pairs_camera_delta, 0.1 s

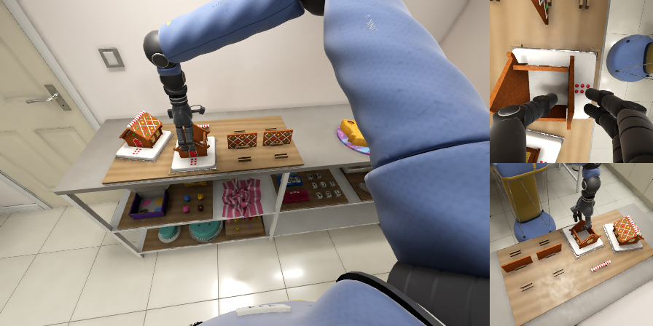R -232 -86 773, 1 73 69, 12 68 -72, 48, tips 0 -36 177, 15 34 178, -15 34 178. Base. Camera 614, 0 -70 -72

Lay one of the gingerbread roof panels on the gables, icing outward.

position x=+2 y=-31 z=-32 rotation rx=-0.5 ry=+0.0 rz=+0.7 grip=+47 thumb thumb_x=+0 thumb_y=-26 thumb_z=+0 index index_x=+0 index_y=+27 index_z=+0 middle middle_x=+0 middle_y=+26 middle_z=+0 | base forward=+0 left=+0 turn_left=+0.0
